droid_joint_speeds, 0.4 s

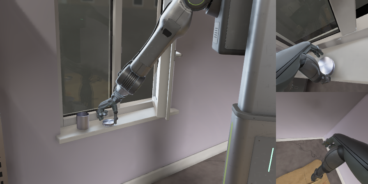R joints 34 54 99 50 -92 17, 688 -491 515, -1 0 -100, 100 0 -1, 114, tips 18 -13 147, 25 124 148, 5 125 149, -15 125 145, -33 123 122. L joints 2 35 65 0 -55 73, 471 712 29, 0 0 -100, -35 -94 0, 86, tips 18 -6 148, 28 -110 150, 7 -109 149, -12 -48 78, -25 -46 70. Torso joints 784. Camera -957 330 635, 95 14 -28, 15 -99 4

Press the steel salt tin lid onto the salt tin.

[0.00, 0.00, 0.00, 0.00, 0.00, 0.00, 0.00, 0.000, 0.000, 0.000, 0.000, 0.000, 0.000, 0.000, 0.000, 0.000, 0.000, 0.000, 0.000, 0.000, 0.000, 0.000, 0.01, -0.01, -0.05, 0.00, 0.03, 0.02, 0.21, 0.000, 0.036, -0.001, 0.001, -0.014, -0.001, 0.000, -0.015, 0.000, 0.000, 0.000, 0.008, 0.000, 0.001, 0.009, 0.000]
